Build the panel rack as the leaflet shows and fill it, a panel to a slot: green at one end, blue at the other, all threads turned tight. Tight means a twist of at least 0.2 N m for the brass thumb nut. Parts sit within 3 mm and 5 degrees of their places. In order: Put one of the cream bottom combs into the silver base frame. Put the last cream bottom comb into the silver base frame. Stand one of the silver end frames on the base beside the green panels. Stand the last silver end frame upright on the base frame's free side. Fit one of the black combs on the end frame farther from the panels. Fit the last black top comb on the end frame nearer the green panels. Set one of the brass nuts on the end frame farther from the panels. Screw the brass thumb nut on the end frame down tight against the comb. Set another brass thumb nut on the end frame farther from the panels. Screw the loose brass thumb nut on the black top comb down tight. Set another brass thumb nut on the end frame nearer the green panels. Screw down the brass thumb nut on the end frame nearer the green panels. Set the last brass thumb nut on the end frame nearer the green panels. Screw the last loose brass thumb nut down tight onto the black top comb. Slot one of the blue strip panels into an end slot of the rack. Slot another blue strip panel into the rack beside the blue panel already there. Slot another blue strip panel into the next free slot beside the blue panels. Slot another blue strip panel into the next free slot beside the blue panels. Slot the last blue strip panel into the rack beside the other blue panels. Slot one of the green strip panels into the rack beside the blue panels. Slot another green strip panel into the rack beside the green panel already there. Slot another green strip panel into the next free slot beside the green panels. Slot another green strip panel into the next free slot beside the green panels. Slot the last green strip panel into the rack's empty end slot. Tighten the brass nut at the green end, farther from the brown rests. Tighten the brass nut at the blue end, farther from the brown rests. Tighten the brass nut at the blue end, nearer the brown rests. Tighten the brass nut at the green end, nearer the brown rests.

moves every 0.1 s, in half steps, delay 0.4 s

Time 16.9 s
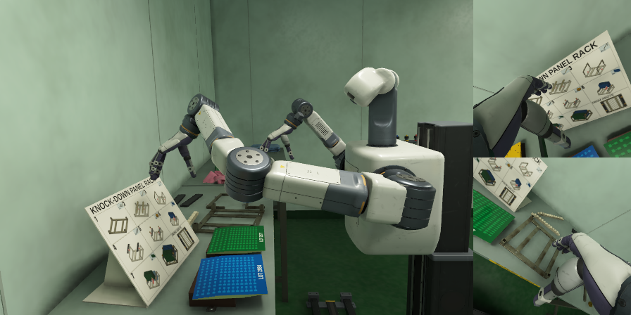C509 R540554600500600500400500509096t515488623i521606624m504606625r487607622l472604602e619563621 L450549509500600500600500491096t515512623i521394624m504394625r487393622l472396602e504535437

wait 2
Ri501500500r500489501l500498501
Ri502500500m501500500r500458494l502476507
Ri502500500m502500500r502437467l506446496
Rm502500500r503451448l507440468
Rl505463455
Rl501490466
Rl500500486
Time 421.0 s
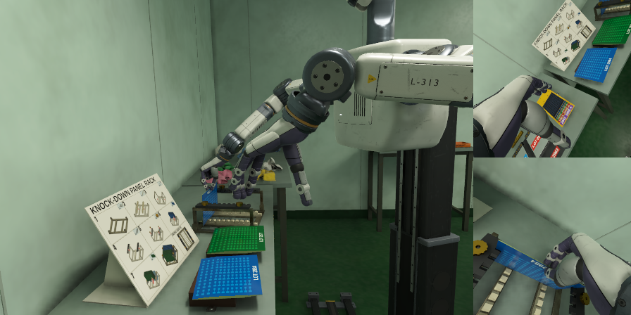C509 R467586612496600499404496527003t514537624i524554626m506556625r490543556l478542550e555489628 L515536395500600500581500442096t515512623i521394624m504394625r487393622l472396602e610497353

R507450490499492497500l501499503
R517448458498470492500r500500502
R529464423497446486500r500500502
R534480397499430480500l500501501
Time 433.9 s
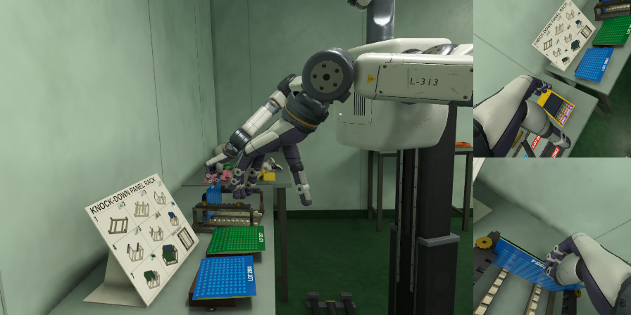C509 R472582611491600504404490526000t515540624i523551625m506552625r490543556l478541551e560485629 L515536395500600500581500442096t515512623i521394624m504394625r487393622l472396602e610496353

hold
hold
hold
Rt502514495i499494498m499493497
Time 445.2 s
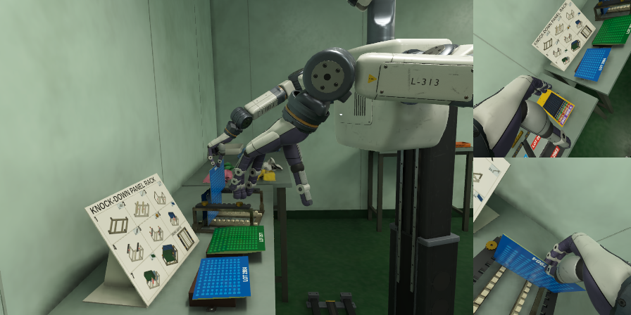C509 R477560609497600506402496519000t515542624i524554625m507553625r490543556l478542551e572477631 L515536395500600500581500442096t515512623i521394624m504394625r487393622l472396602e610497353

R501508503
R501512503
R498514499
R498512496
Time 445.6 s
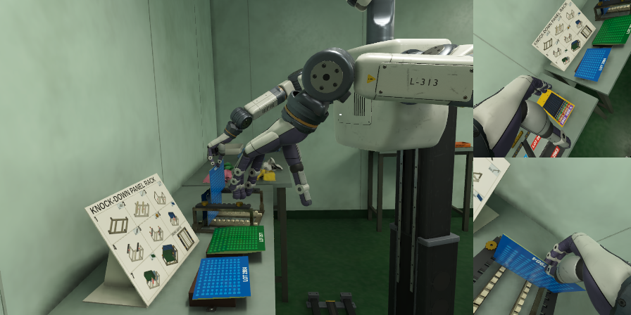C509 R476560609497600506402496519000t515542624i524554625m507553625r490543556l478542551e572477631 L515536395500600500581500442096t515512623i521394624m504394625r487393622l472396602e610497353

R499506494
R500504500497500501500
R503506507494500501500
R504506508493500500500
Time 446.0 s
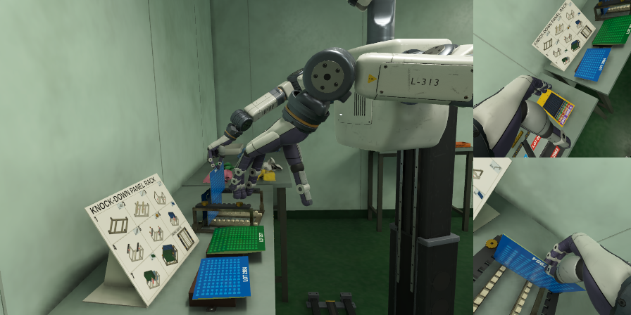C509 R476563609497600506402496518000t515542624i524554625m507553625r490543556l478542551e571478631 L515536395500600500581500442096t515512623i521394624m504394625r487393622l472396602e610497353

R505506506494500501500
hold
hold
hold
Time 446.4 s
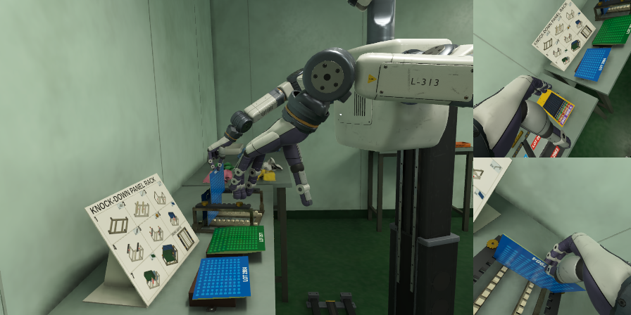C509 R476564610496600504402496518000t515542624i524554625m507553625r490543556l478542551e570478631 L515536395500600500581500442096t515512623i521394624m504394625r487393622l472396602e610497353

R503522499
R504546501
R502568501498500499500
R500572500t502520491m498489494
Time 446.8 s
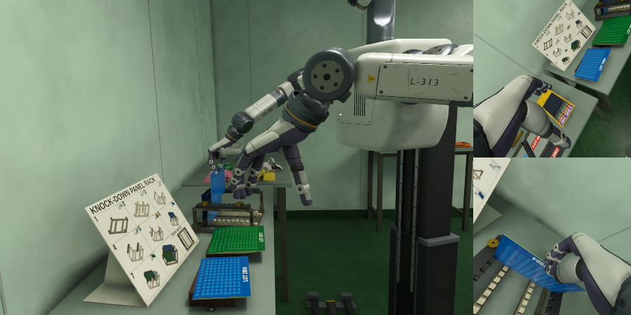C509 R477565610496600502402496518000t515542624i524554625m507553625r490543556l478542551e571477631 L515536395500600500581500442096t515512623i521394624m504394625r487393622l472396602e610497353

R500564500
R500550500
R501538498
R501528498
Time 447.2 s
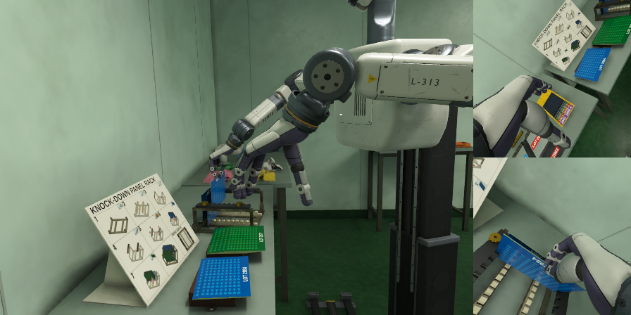C509 R477575610496600501402496518000t515542624i524554625m507553625r490543556l478542551e568480630 L515536395500600500581500442096t515512623i521394624m504394625r487393622l472396602e610497353

R501516498
hold
hold
hold
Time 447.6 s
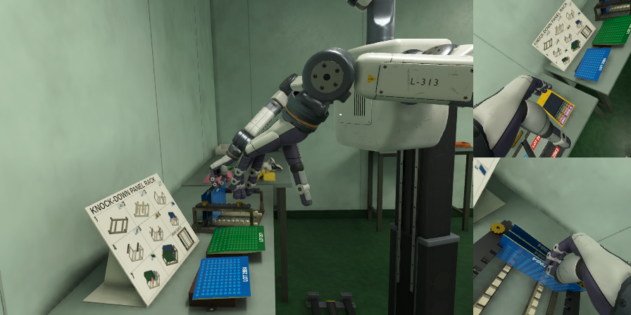C509 R477585610496600501402496518000t515542624i524554625m507553625r490543556l478542551e563484630 L515536395500600500581500442096t515512623i521394624m504394625r487393622l472396602e610497353

Rt501510496i499495498m499495497
Rt500499500i500499500m500499500
Rt500498500i500502500m500502500
Rt500496500i500504500m500504500
Rt500494500i500506500m500506500r500499502l500499501
Rt500494500i500506500m500506500r500497503l501498505
Ri500502500m500506500r500498506l500499504
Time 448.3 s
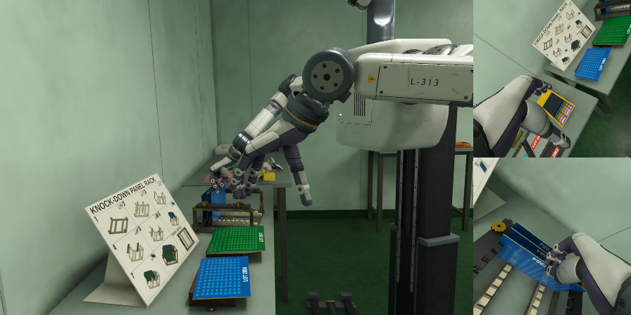C509 R477586610496600501402496518000t515541624i524554625m506553625r490543556l478542551e562485629 L515536395500600500581500442096t515512623i521394624m504394625r487393622l472396602e610497353

Rm500506501r500499504l501498504
R500486500500498500500l501499504
R502462497500496500500m500505502r500500502l501499504
R509448472499480494500m500500501r500500502
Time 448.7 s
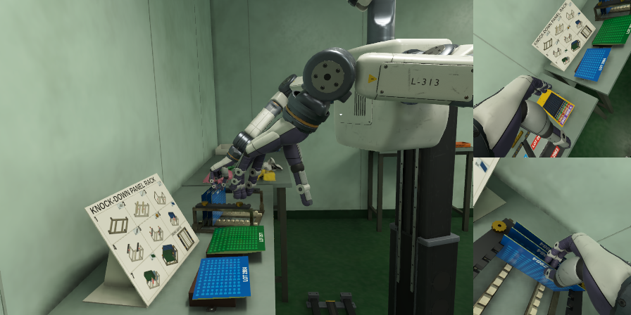C509 R478586610496600501402496518009t515535624i524560625m506558624r490541558l478540552e562485630 L515536395500600500581500442096t515512623i521394624m504394625r487393622l472396602e610497353

R517456432499454487500m500497500r500500502
R522470401500434483500r500500502
R522484387504424481500r500500502
R521490381505420479500m500499500r500500502
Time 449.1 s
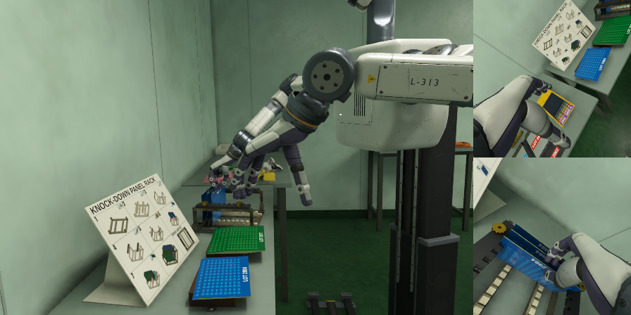C509 R478583610496600501402496517013t515534624i524560625m506563625r490540562l479539558e564483630 L515536395500600500581500442096t515512623i521394624m504394625r487393622l472396602e610497353

R524492376506418480500
R526494377508416481500
R527498375512416482500
R526504377516418484500
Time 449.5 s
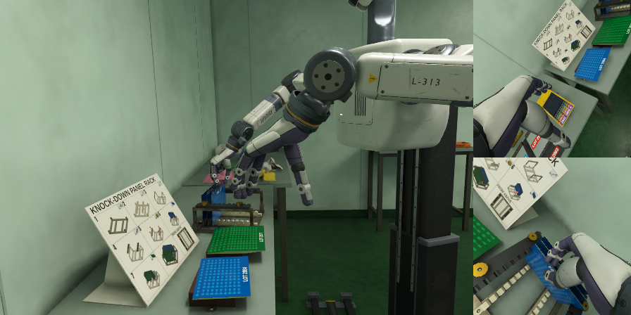C509 R482576593506600503403506478012t515533624i524560625m506560625r490540565l479539559e564481630 L515536395500600500581500442096t515512623i521394624m504394625r487393622l472396602e610497353

R527510378518418488500e413562460
R528518381518420491500
R528522381519420494500
R531526381519420496500
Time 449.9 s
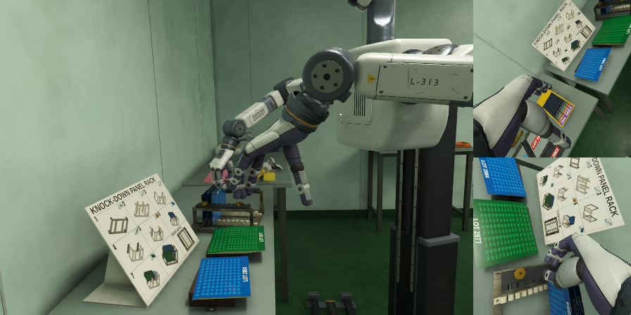C509 R488574569514598515431521430011t515533624i524560625m506560625r490540566l479539559e554489627 L515536395500600500581500442096t515512623i521394624m504394625r487393622l472396602e610497353

R531526381520420499500
R531528383521420502500
R531528383521420505500e413546383
R533526384519420508500
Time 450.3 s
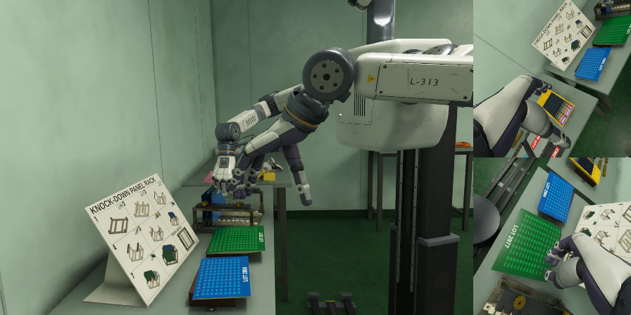C509 R493577546507594534480535408011t515533624i524560625m506560625r490540566l479539559e535502617 L515536395500600500581500442096t515512623i521394624m504394625r487393622l472396602e610497353

R533526384519420511500
R535528386515420513500
R533528387514420515500
R534526390510420517500
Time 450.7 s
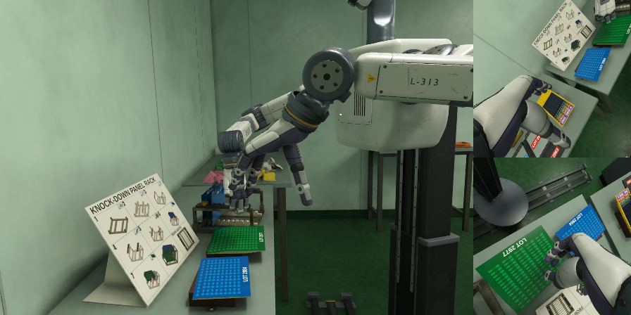C509 R498583523483588545530548418011t515533624i524560625m506560625r490540566l479539559e517514596 L515536395500600500581500442096t515512623i521394624m504394625r487393622l472396602e610496353

R533526392509420518500
R534534397508424527500e489512381
R531546408507432539500
R526566433507450551500
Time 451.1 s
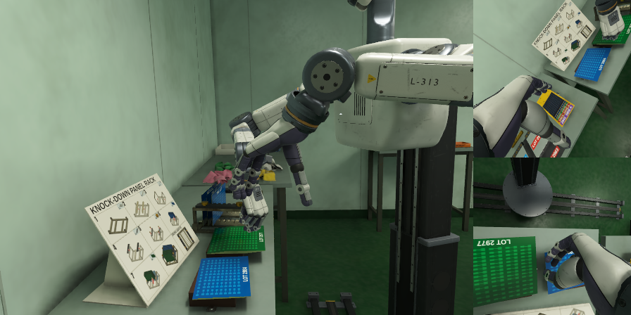C509 R504588499452579537563561452011t515533624i524560625m506560625r490540566l479539559e506521570 L515536395500600500581500442096t515512623i521394624m504394625r487393622l472396602e610496353

R518584466504474561500
R511588491501490559500
R503578499499498540500e548566472
R498556503498500521500e540554498
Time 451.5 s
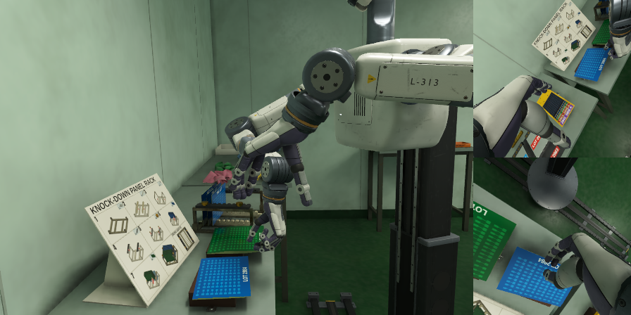C509 R509595477425565509565576492011t515533624i524560625m506560625r490540566l479539559e504524545 L515536395500600500581500442096t515512623i521394624m504394625r487393622l472396602e610497353

hold
R501508503
hold
hold
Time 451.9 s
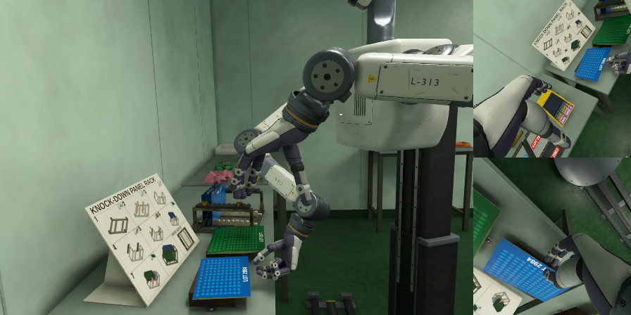C509 R511609472406534500534594501011t515533624i524560625m506560625r490540566l479539559e512536532 L515536395500600500581500442096t515512623i521394624m504394625r487393622l472396602e610497353

R486502500t500497500i500503500m500504500
R473504501
R467502502
R471502500
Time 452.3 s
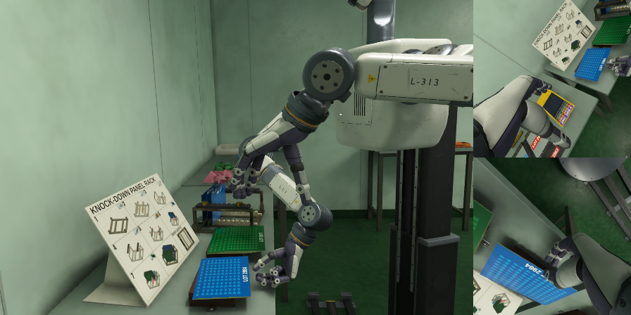C509 R511613472405531500531595500011t515533624i524560625m506560625r490540566l479539559e515539533 L515536395500600500581500442096t515512623i521394624m504394625r487393622l472396602e610496353

R481500499
hold
hold
hold
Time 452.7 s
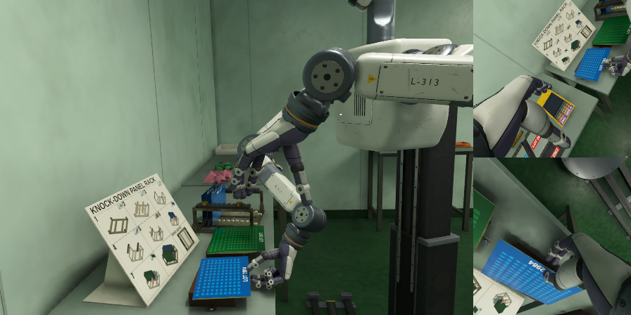C509 R506613473405531500531595500017t515531624i524563625m506564625r490540566l479539559e514538534 L515536395500600500581500442096t515512623i521394624m504394625r487393622l472396602e610496353

Rt500505500i500496500m500495500
hold
Rt500505500i500495500m500495500
Rt500504500i500495500m500495500
Rt500504500i500495500m500495500
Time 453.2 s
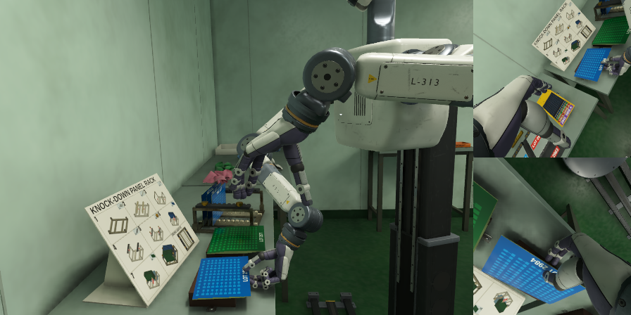C509 R504613472405531500531595500017t515531624i524563625m506564625r490540566l479539559e513538534 L515536395500600500581500442096t515512623i521394624m504394625r487393622l472396602e610496353

Rt500504500i499495500m500495500
Rt500504500i499495500m500495500
Rt500504500m500498500
Rt501507497i499497498m500496497r500500499
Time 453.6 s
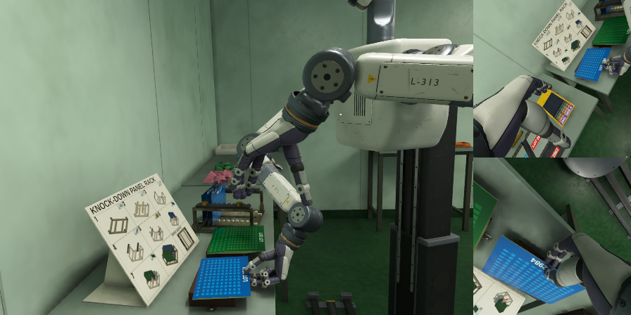C509 R504613472405531500531595500005t515537624i524557625m506557626r490540566l479539559e513538534 L515536395500600500581500442096t515512623i521394624m504394625r487393622l472396602e610496353

Rt502515494i498494497m499493496r500500497l500501498
Rt502521490i498491495m499490494l501500497
Rt502520492r500500497l501500497
R497486501501500491500i498490496r500500497l501501497
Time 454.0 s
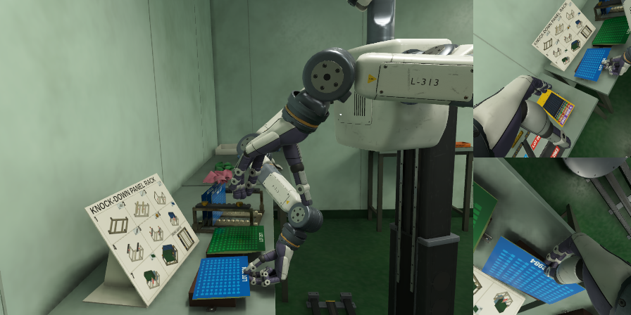C509 R504613472405531500531595500000t515539625i524553626m506553626r490540566l479539559e513538534 L515536395500600500581500442096t515512623i521394624m504394625r487393622l472396602e610496353

R493458500500500476500r500500497l501500498
R483432500500502461500m499490495r500500497l500500498
R473414501501502450500r500500497l500500498
R464412500499500441500
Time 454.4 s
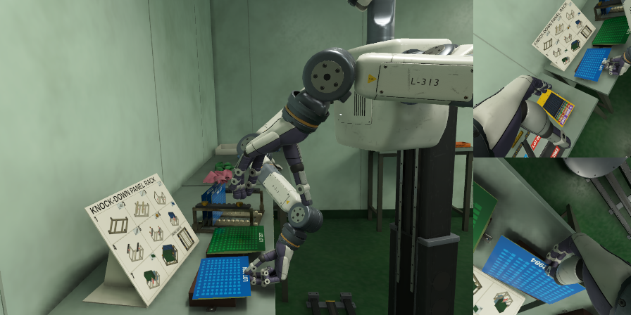C509 R504613472405531500531595500000t515541624i524553625m507553625r490540562l479539556e513538534 L515536395500600500581500442096t515512623i521394624m504394625r487393622l472396602e610496353

R457418500498500438500
R451426501500500437500m498490495r500501498l500501499
R445432499500500437500
R443430505497508440500
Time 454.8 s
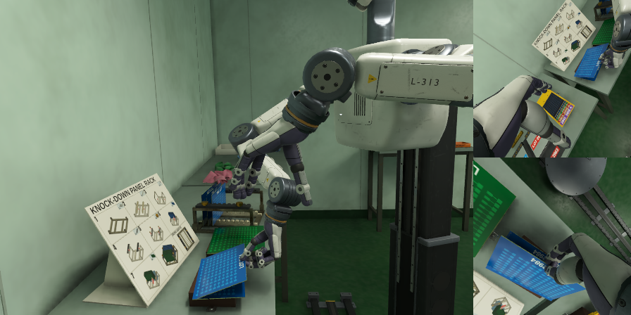C509 R501600473417556501556583500000t515541624i524553625m508553625r490540559l479539553e507529541 L515536395500600500581500442096t515512623i521394624m504394625r487393622l472396602e610496353

R445424516497520444500r499501499l500501499
R461414536495538458500
R481410557495560475500
R493408578496576488500t502520491r500502499e504470607
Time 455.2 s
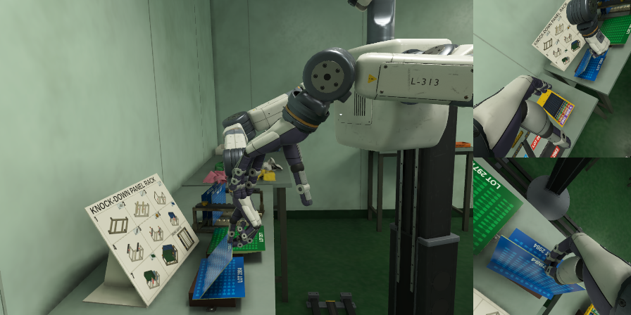C509 R492587473449586500586551500000t515541624i524552625m507552625r491541557l479540552e502519547 L515536395500600500581500442096t515512623i521394624m504394625r487393622l472396602e610496353

R501414588497582491500e514466621
R502428593496582492500e529470628
R500444599494582491500e544476634
R499460608493582493500
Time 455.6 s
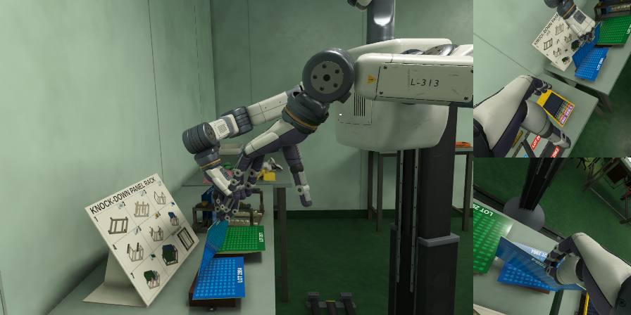C509 R486570481474596509591527469000t515541624i524552625m507552625r490542556l478541551e500514555 L515536395500600501581500442096t515512623i521394624m504394625r487393622l472396602e610496353

R499470618492584494500
R500476624492582497500
R502478625492582497500
R502482625492582497500
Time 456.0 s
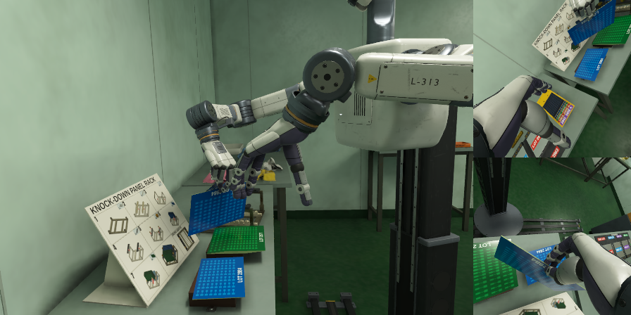C509 R487557501487598516561521424000t515541624i524552625m507552625r490543556l478541551e505507580 L515536395500600501581500442096t515512623i521394624m504394625r487393622l472396602e610496353

R502486625491582499500
R501488626492582502500
R503492628491582503500
R503496628492582504500
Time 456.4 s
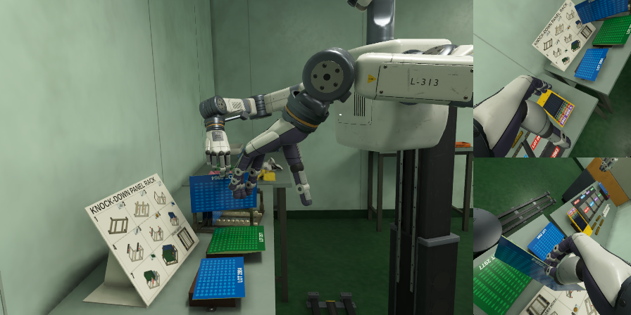C509 R487552525498599514510514402000t515541624i524552625m507552625r490543556l478541551e523502608 L515536395500600501581501442096t515512623i521394624m504394625r487393622l472396602e610497353

R504500626494582505500
R504500626494582505500e609434521
R504502626495582507500e603444512
R504502626494582508500
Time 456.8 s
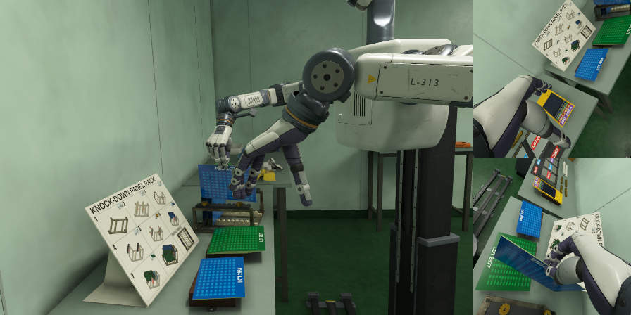C509 R488550550504600507454508411000t515541624i524552625m507552625r490543556l478541551e549490625 L515536395500600501581501442096t515512623i521394624m504394625r487393622l472396602e610497353

R505502627496582509500
R504500622499582509500
R504502619500580510500e550496498
R502510603502570508500e538512502
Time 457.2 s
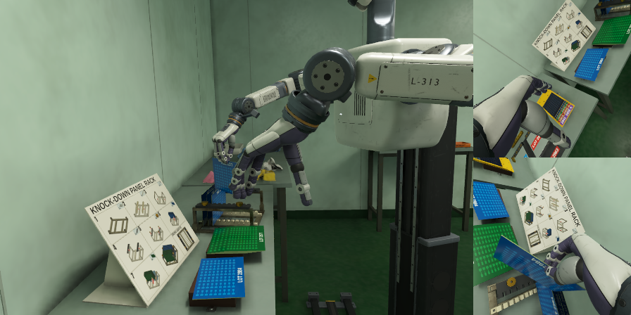C509 R488550576501600501413502450000t515541624i524552625m507552625r490543556l478541551e571477631 L515536395500600500581500442096t515512623i521394624m504394625r487393622l472396602e610496353

R500520575501550506500
R500524543501530503500
R498514518
hold
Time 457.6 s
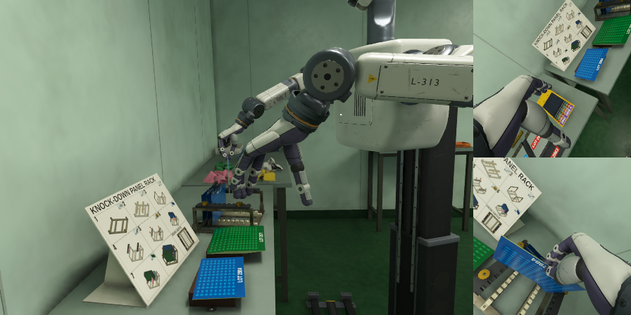C509 R489550600495600500400495503000t515541624i524552625m507552625r490543556l478541551e585471630 L515536395500600501581501442096t515512623i521394624m504394625r487393622l472396602e610497353

Ri498492496
hold
R497500501
R481510504
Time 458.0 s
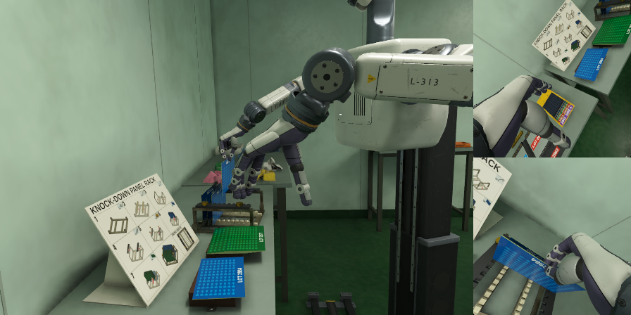C509 R489554608493600501403493521000t515541624i524552625m507552625r490543556l478541551e587474630 L515536395500600500581500442096t515512623i521394624m504394625r487393622l472396602e610496353

R464520507499500497500
R461530505503498495500
R467532499508498496500
R483520496507500497500
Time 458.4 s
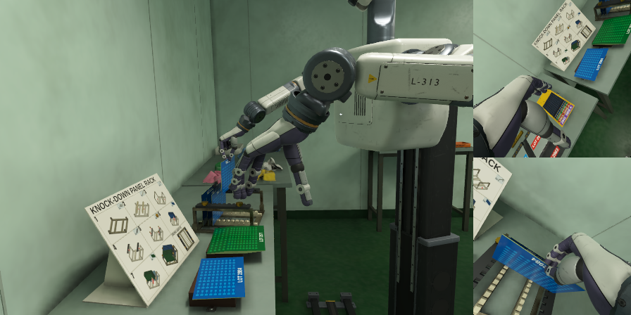C509 R488554608493600501403493521000t515541624i524553625m507552625r490543556l478541551e586474630 L515536395500600500581500442096t515512623i521394624m504394625r487393622l472396602e610496353

R495506497
hold
R502498501502500501500
hold
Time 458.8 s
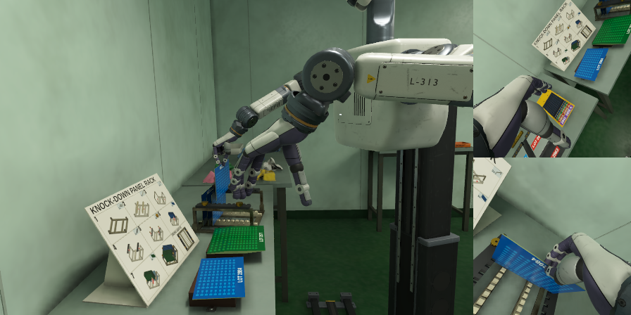C509 R481560609496600504402495520000t515541624i524553625m507552625r490543556l478541551e578477631 L515536395500600500581500442096t515512623i521394624m504394625r487393622l472396602e610496353

hold
hold
R500504500503498499500
R500508500504496501500
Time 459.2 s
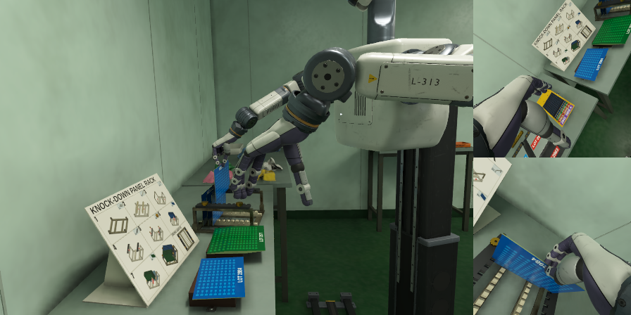C509 R481560608496600505402495521000t515541624i524553625m507552625r490543556l478541551e576478631 L515536395500600500581500442096t515512623i521394624m504394625r487393622l472396602e610496353

R500512500503496499500
R498514499
R498512496
hold
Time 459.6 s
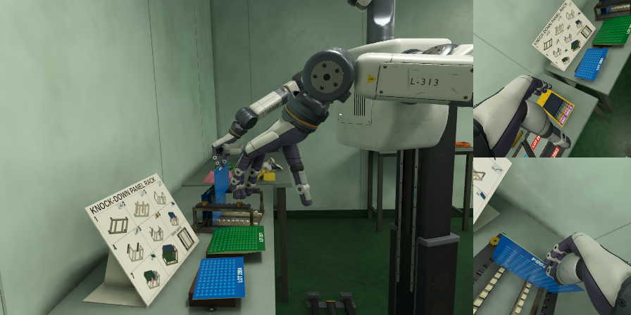C509 R481561609496600507402495520000t515541624i524553625m507552625r490543556l478541551e576478631 L515536395500600500581500442096t515512623i521394624m504394625r487393622l472396602e610496353

R502504501497500501500
R504506505494500501500
R504506508494500501500i498492497
R505506506496500502500
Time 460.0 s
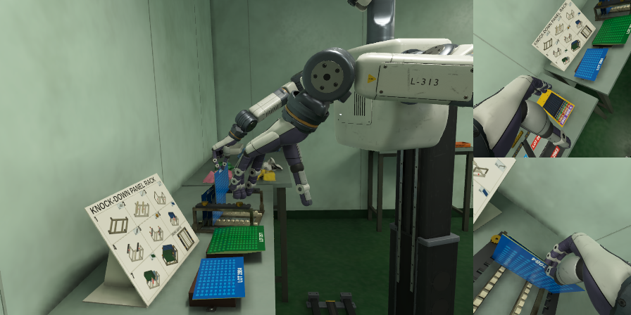C509 R481563608496600507402495518000t515541624i524553625m507552625r490543556l478541551e575478631 L515536395500600500581500442096t515512623i521394624m504394625r487393622l472396602e610496353

hold
hold
hold
R501522498498500499500
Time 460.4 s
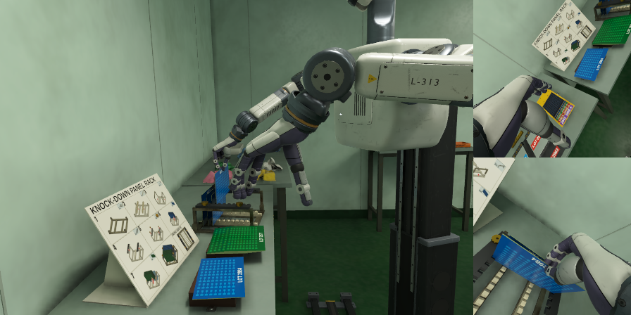C509 R481564609495600504402495518000t515541624i524553625m507552625r490543556l478541551e575478631 L515536395500600500581500442096t515512623i521394624m504394625r487393622l472396602e610496353

R501546498496500499500
R501568498
R500572500
R500566500
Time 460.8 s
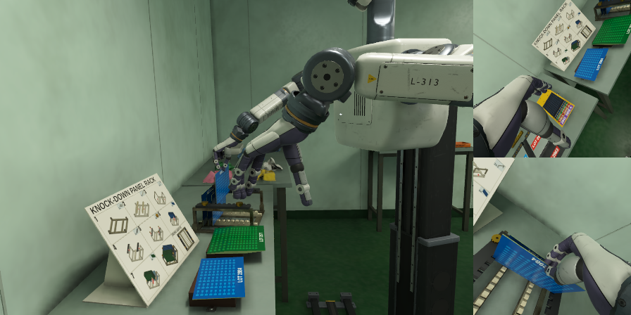C509 R482565609495600503402494518000t515541624i524553625m507552625r490543556l478541551e576478631 L515536395500600500581500442096t515512623i521394624m504394625r487393622l472396602e610496353

R500550500
R500536500
R502526501
R501516498
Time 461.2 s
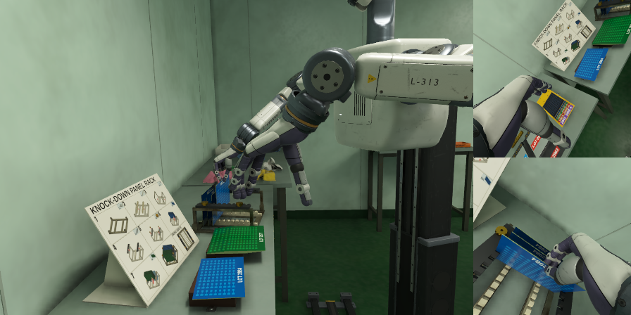C509 R482578609495600501402495518000t515541624i524553625m507552625r490543556l478541551e570481631 L515536395500600500581500442096t515512623i521394624m504394625r487393622l472396602e610496353

hold
hold
hold
hold
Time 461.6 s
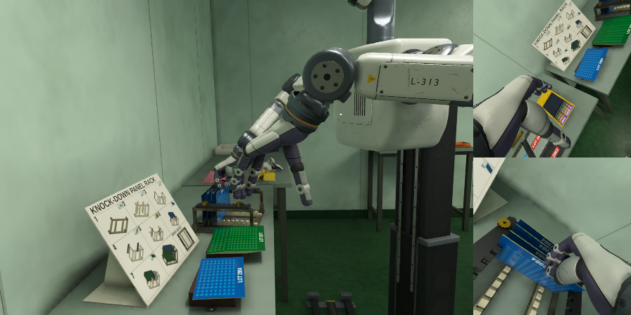C509 R482585609495600501402495518000t515541624i524553625m507552625r490543556l478541551e566484630 L515536395500600500581500442096t515512623i521394624m504394625r487393622l472396602e610496353

hold
Rt502519492i499493497
Rt501509497i499496499m499495498
Rt500499500i499500500m500501500
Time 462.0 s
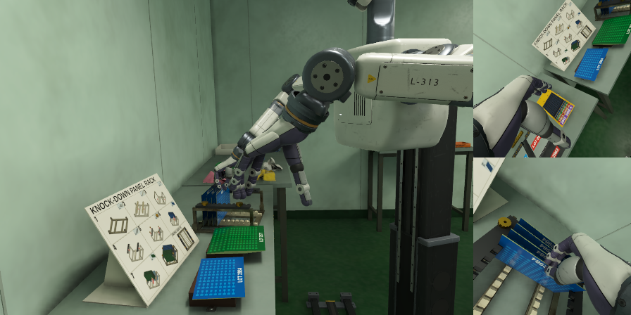C509 R482586609495600502402495518000t515541624i524553625m507552625r490543556l478541551e565484630 L515536395500600500581500442096t515512623i521394624m504394625r487393622l472396602e610496353

Rt500498500i500502500m500502500
Rt500496500i500504500m500504500
Rt500495500i500506500m500507500r500498502l500499502
Rm500507500r500499504l500499503
Rm499506500r500498507l501497504
Rm499505501l501499505
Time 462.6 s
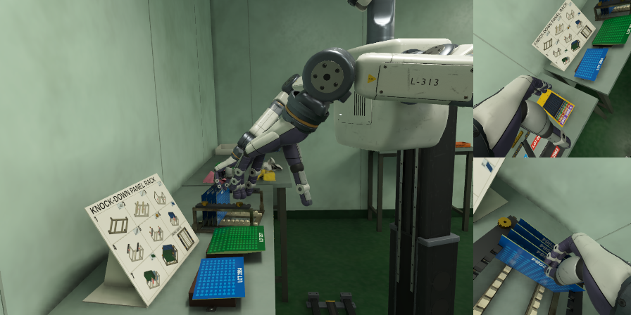C509 R482586609495600502402495518000t515539624i524554625m507554625r490543556l478541551e565484630 L515536395500600500581500442096t515512623i521394624m504394625r487393622l472396602e610496353

R500484500500498500500m499505501r500500504
R502458497501496498500r500500502l500500503
R509450470499478494500m500500501r500500502
R515458428499452487500m501497500l500500502
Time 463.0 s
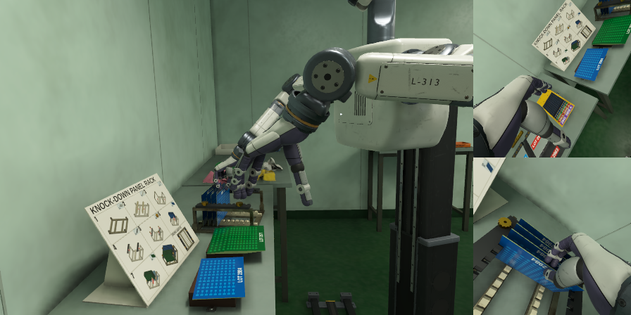C509 R482585609495600502402495519010t515534624i524560625m507559624r490542560l478540554e565484630 L515536395500600500581500442096t515512623i521394624m504394625r487393622l472396602e610496353

R517472398500432483500r500499501e489492498
R516484385504422481500r500499501e476506496
R513490381506418480500m500499500
R516494380506418480500
